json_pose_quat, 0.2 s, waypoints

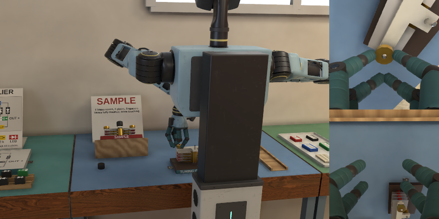R 344 -241 158, 0 9 -100, -100 -1 0, 50, tips 18 -33 131, 19 33 131, -19 33 131, -19 -33 131. L 282 83 98, -4 8 -100, -90 -44 0, 20, tips 19 18 130, 19 -18 131, -19 -6 126, -19 6 126. Base. Camera -1187 434 666, 95 -19 -26, -19 -98 2
{"right": {"position": [0.344, -0.241, 0.158], "rotation": [0.032, -0.708, 0.704, 0.030], "gripper": 0.050, "thumb": [0.018, -0.033, 0.131], "index": [0.019, 0.033, 0.131], "middle": [-0.019, 0.033, 0.131], "ring": [-0.019, -0.033, 0.131]}, "left": {"position": [0.282, 0.083, 0.098], "rotation": [0.022, -0.848, 0.528, 0.037], "gripper": 0.020, "thumb": [0.019, 0.018, 0.130], "index": [0.019, -0.018, 0.131], "middle": [-0.019, -0.006, 0.126], "ring": [-0.019, 0.006, 0.126]}, "base": [0.000, 0.000, 0.000]}

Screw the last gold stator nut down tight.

{"left": {"position": [0.292, 0.085, 0.099], "rotation": [0.033, -0.637, 0.770, 0.029], "gripper": 0.005, "thumb": [0.019, 0.003, 0.125], "index": [0.019, 0.006, 0.120], "middle": [-0.019, 0.003, 0.122], "ring": [-0.019, -0.003, 0.122]}}
